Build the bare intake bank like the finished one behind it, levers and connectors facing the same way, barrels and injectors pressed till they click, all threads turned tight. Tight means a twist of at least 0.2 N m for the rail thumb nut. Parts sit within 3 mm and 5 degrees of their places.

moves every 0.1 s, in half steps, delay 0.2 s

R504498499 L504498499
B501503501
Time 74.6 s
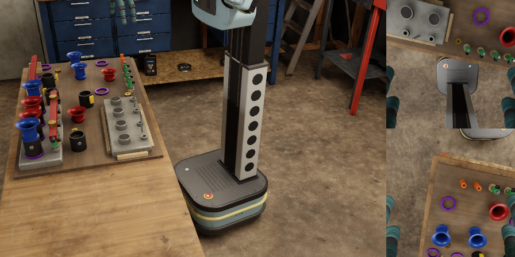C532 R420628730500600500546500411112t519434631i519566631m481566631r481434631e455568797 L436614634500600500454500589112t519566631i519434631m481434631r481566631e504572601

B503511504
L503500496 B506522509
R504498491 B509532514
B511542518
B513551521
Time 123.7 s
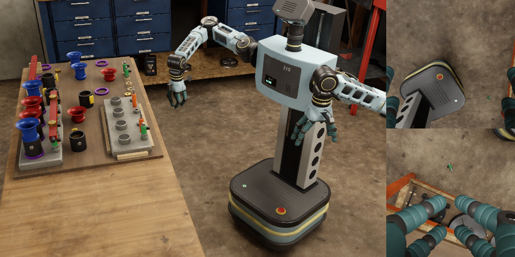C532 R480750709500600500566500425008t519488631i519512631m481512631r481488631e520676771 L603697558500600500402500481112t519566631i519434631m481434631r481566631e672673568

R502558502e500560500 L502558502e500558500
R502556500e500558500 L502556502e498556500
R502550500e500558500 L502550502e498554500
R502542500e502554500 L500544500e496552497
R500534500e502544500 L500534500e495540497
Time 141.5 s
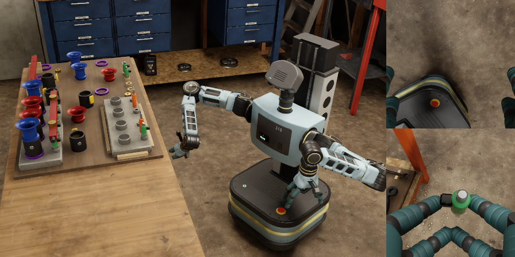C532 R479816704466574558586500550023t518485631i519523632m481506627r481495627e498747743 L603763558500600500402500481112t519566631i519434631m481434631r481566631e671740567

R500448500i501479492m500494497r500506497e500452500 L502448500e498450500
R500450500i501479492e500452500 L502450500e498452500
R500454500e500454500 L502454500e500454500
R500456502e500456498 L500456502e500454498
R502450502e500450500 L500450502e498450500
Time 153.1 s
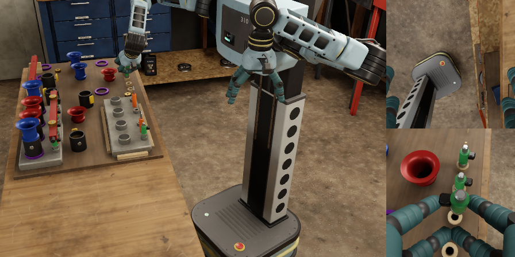C532 R431677659472574561591500542024t518483631i519523632m481507628r481494628e454608696 L540624502500600500400500491112t519566631i519434631m481434631r481566631e610602505

R502510500498500500500i502482494
R500528498494500501500i502482494
R500544498492500500500i502482494
R500550498490500500500t500512496i502482494m500495498r500505498
R500542498492500500500t500514494i502478492m500492496r500508496
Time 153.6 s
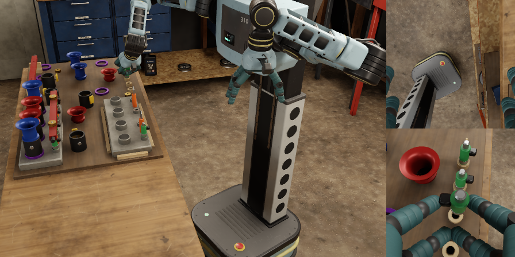C532 R431681658472576559591501542024t518483631i519523632m481507628r481494628e453609696 L540624502500600500400500491112t519566631i519434631m481434631r481566631e610602505

R502532498t500516493i502475490m500489494r500511494
R502522500t500518492i502472488m500486492r500514492
R502516500498500500500t500514494i502476491m500490495r500509495
R502514502t500511496i502480493m500495498r500505498
R502514502i502480493
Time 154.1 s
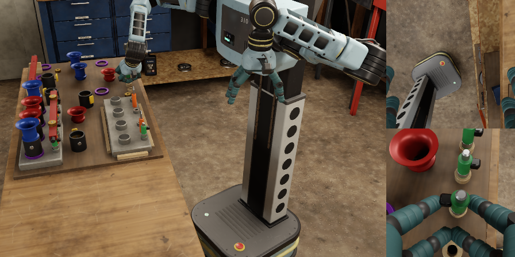C532 R431688658472578556591502541023t518484631i519523632m481506627r481495627e453611695 L540624502500600500400500491112t519566631i519434631m481434631r481566631e610602505

R502516502t500512495i502479492m500494497r500506497
R502514500i502479493
R502516500t500514495i502477492m500491496r500509496
R500516502t500518493i502473489m500486493r500514493
R499516504t500523490i502467484m500480488r500520488
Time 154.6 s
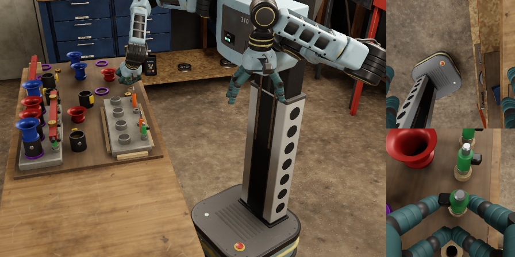C532 R431690658472577557591502542023t519483631i519522631m481506628r481495627e452612694 L541624502499600500400500491112t519566631i519434631m481434631r481566631e610602505

R499516504t500526487i500462480m500476484r500523484
Rt499528485i500459477m500474481r500526481
Rt499529484i500458475m500472479r500528479
Rt499530483i500457473m500471478r500528478
R499514506i500456472m500471477r500529477
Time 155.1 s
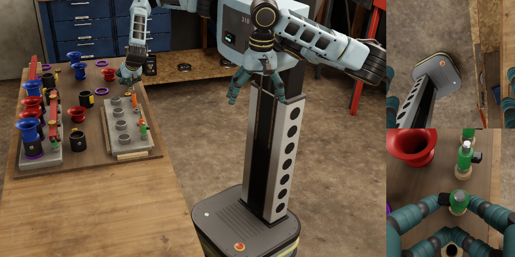C532 R431690658472577557591502542022t519484630i519522631m481505627r481496627e452612693 L541624502500600500400500491112t519566631i519434631m481434631r481566631e610602505

R499510506t500530483i500455472
R499500506m500470477
R499492506498500498500
R500490508505500495500
R500488508509500494500t499530484m500471478
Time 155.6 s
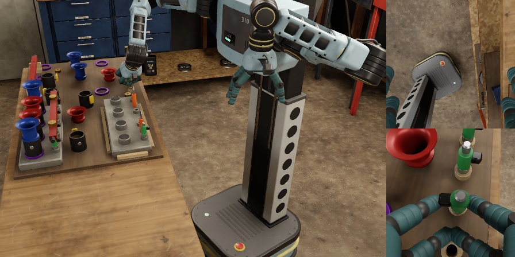C532 R431690658473577557591501542022t519484630i519522631m481505627r481496627e452612694 L540624502500600500400500491112t519566631i519434631m481434631r481566631e610602505

R503490507t499524488i500462480m500477485r500522485
Rt499519492i500470487m500485491r500515491
Rt500515495i500476491m500490495r500510495
hold
hold
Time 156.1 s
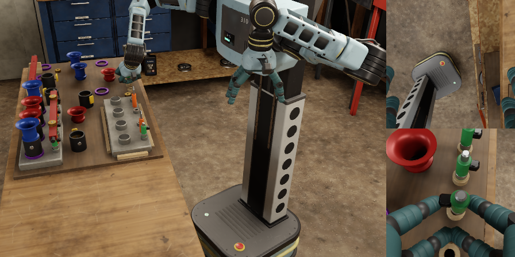C532 R431689659475576560591497542023t518484631i519523631m481506627r481495627e452612693 L541624502500600500400500491112t519566631i519434631m481434631r481566631e610602505

hold
Rt500515494i500476491m500491495r500509495
Ri500477492m500491496r500508496
R504500503t500514495m500492496
Ri500478492
hold
Rm500492496r500507496
hold
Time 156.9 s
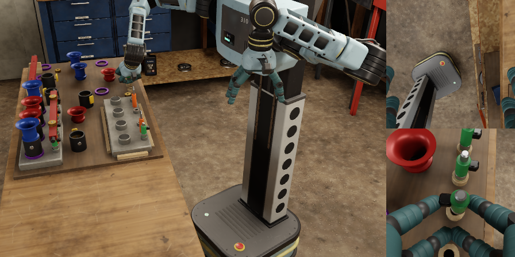C532 R431689659475576560591497541023t519484631i519523631m481506628r481494627e452612694 L540624502500600500400500491112t519566631i519434631m481434631r481566631e610602505

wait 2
R500498498497500504500
R498500498495500505500
R498502498495500505500
R500504500
R502508502
R502510502
R502512502
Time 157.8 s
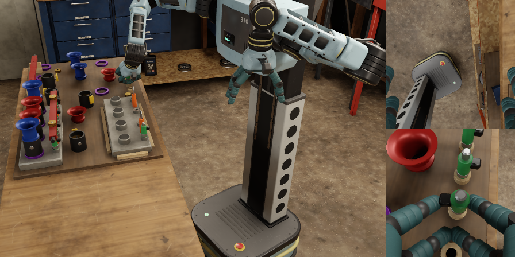C532 R431689659473576558591501542023t519484631i519523631m481506628r481494627e452612694 L540624502500600500400500491112t519566631i519434631m481434631r481566631e610602505

R502512500i499478492
R502512500i499478492
R502512500i499478492
Ri499478492
Ri499478492
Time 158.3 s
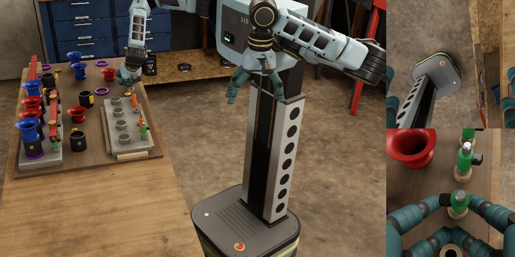C532 R431692659473576559591500542023t519484631i519523631m481506628r481494627e452613693 L540624502500600500400500491112t519566631i519434631m481434631r481566631e610602505

Ri498478492
Ri498478492
Ri498478492
Rt500512496i498480494m500493497r500507497
Rt500506499i499491498m500497499r500503499
Rt500499500i500501500m500501500r500499500
Rt500497500i500502500m500503500r500497500
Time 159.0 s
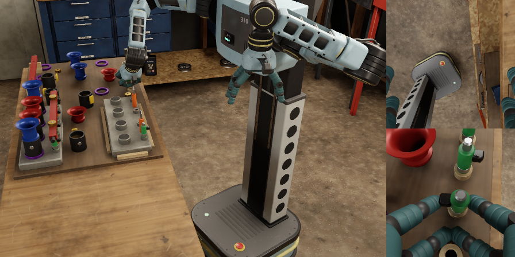C532 R431693659473576558591500542024t519484631i519524632m481506628r481494628e452613693 L540624502500600500400500491112t519566631i519434631m481434631r481566631e610602505

Rt500495500i500504500m500504500r500496500
Rt500487500i500512499m500517502r500483502
Rt500487500i500513500m500520503r500479503
Ri500506499m500518502r500481502
Ri500498499m500512501r500488501
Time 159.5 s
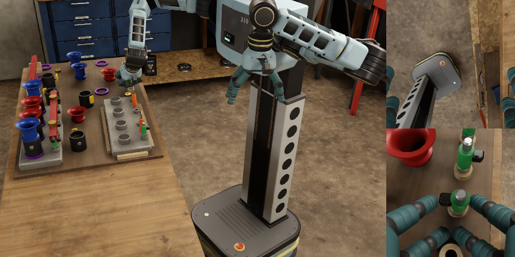C532 R431693659473576558591500542040t519475631i519531632m481515629r481485629e452613693 L540624502500600500400500491112t519566631i519434631m481434631r481566631e610602505

Rt500499500i500496500r500493501
hold
hold
R500498502i500499500
R502496502
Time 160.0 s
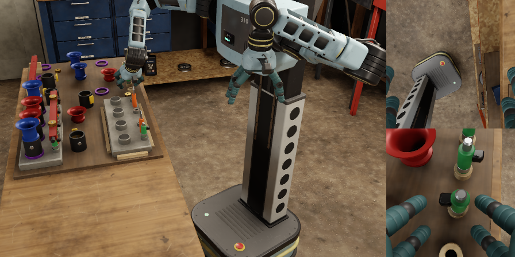C532 R431693659473576558591500542048t519468631i519532631m481531631r481469631e452613693 L540624502500600500400500491112t519566631i519434631m481434631r481566631e610602505

hold
R502496500
R502496500
R502492498
R505486495
R507478487e494490491
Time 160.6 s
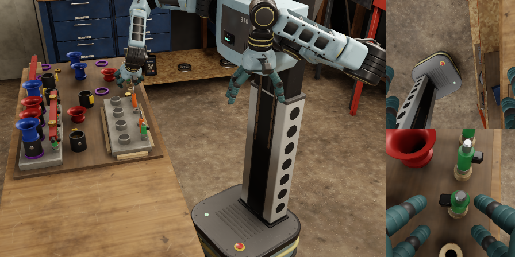C532 R431692658473576558591501542047t519468631i519532631m481531631r481469631e452613693 L540624502500600500400500491112t519566631i519434631m481434631r481566631e610602505

R510472480e495486487
R514458474498492500500e497482493
R516446473495482497500
R514440482484470490500
R509440496471458482500t500503500i500497500m500498501r500503500
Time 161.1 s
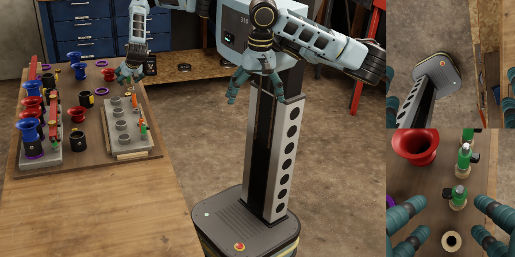C532 R433685654471577556589501545047t519468631i519532631m481531631r481469631e452610693 L540624502500600500400500491112t519566631i519434631m481434631r481566631e610602505

R506448509461452471500t500505500i500495500m500496501r500505500
R504458519455450462500t500505500i500495500m500495500r500505500
R502468527454450456500t500505500i500495500m500495500r500505500
R502476531457450452500t500503500m500498500r500502500
R503486535465444454500t500510497i500485496m500485496r500515496
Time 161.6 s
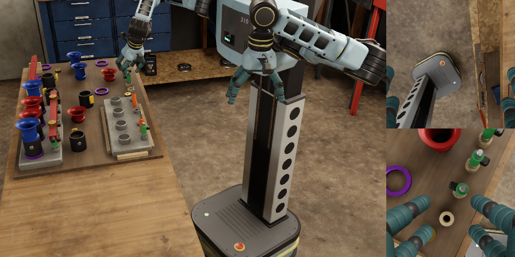C532 R434675655476594524570499571038t519473631i519527631m481527631r481473631e468612714 L541624502500600500400500491112t519566631i519434631m481434631r481566631e610602505

R504496540472440457500t500503499i500496499m500497499r500504499
R504508538482436470500t500511497i500483495m500483495r500517495
R506518532492436482500t500497501i500504501m500504501r500496501
R505520524497444493500i500505502m500505502r500495502e520514510
R505518513500458498500t500494502
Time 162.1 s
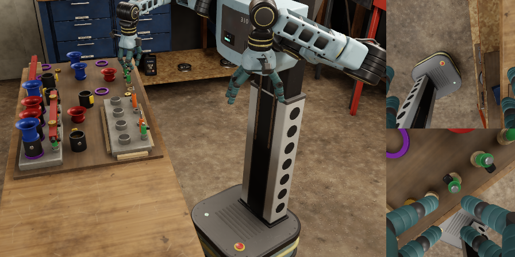C532 R435675662500600500529500596019t519481630i519516629m481516629r481484629e480617723 L540624502500600500400500491112t519566631i519434631m481434631r481566631e610602505

R503512507500476500500
hold
Ri500501500r500499500
hold
R502498500
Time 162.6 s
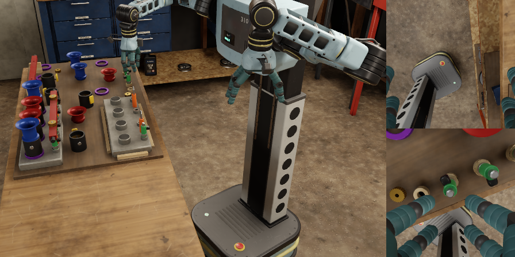C532 R436677663500600500515500599030t519477631i519523631m481523631r481477631e482618724 L540624502500600500400500491112t519566631i519434631m481434631r481566631e610602505

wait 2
R502514500500498500500
R502528500
R504542501
R504548501t500506500i500494500m500494500r500506500
R502540500t500505499i500494498m500494498r500506498
R502528500t500516495i500476491m500476491r500524491
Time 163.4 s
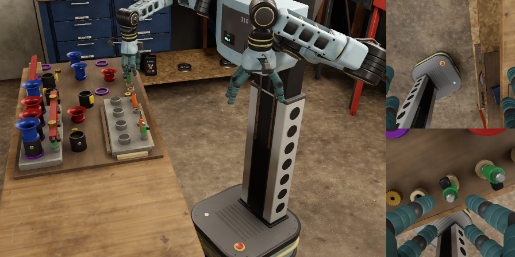C532 R436683663500600500514499599029t519478631i519522631m481522631r481478631e481618723 L540624502500600500400500491112t519566631i519434631m481434631r481566631e610602505

R502514500t500505500i500495500m500495500r500505500
R502506500t500500501i500502502
R502506500t500500501i500500501m500504503r500496503
Rt500515493i500476488m500480490r500520490
Rt500527484i500459472m500462472r500538472
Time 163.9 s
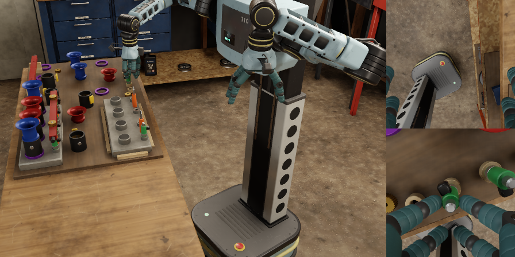C532 R436687663500600500514500599017t519484631i519517631m481513630r481487630e480618723 L541624502500600500400500491112t519566631i519434631m481434631r481566631e610602505

R502498502t500531479i500456464m500460465r500540465
Rt500528482i500458467m500466471r500533471
Rt500528483i500457467m500466471r500534472
Rt500528483i500457466r500534471
Ri500456465m500465470
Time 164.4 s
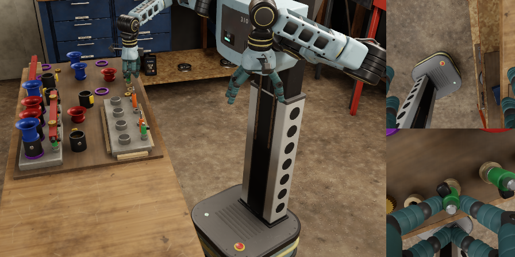C532 R436687663500600500514500599010t519487629i519514630m481505627r481496627e480618723 L540624502500600500400500491112t519566631i519434631m481434631r481566631e610602505

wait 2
R502482500
R502460498
R503422495500494502500
R505392485500484500500
R508376463500462500500
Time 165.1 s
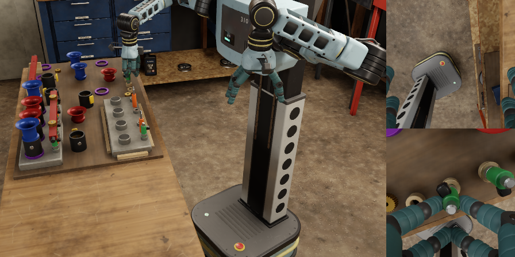C532 R436682663500600500514500599010t519487629i519514630m481505627r481495627e481618724 L540624502500600500400500491112t519566631i519434631m481434631r481566631e610602505

R511378439500438500500
R514398415500416500500
R516420403500402500500
R518444395500394498500
R520462394500392498500e429448430
